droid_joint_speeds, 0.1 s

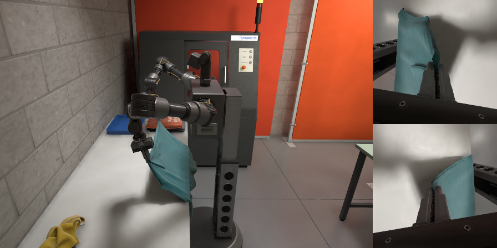R joints 119 41 -127 129 -66 22 81, 367 -296 231, -27 0 -96, -96 0 27, 2. L joints 117 42 -126 128 -67 22 81, 367 297 231, -27 0 -96, 96 0 -27, 4. Torso joints 797. Base. Camera 180 1466 934, -1 -92 -39, -100 1 1

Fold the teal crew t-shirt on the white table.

[-0.01, -0.01, 0.00, -0.03, 0.00, 0.01, -0.02, 1.00, -0.01, -0.01, 0.00, -0.03, 0.00, 0.01, -0.02, 0.95, 0.000, 0.270, 0.000, 0.01]
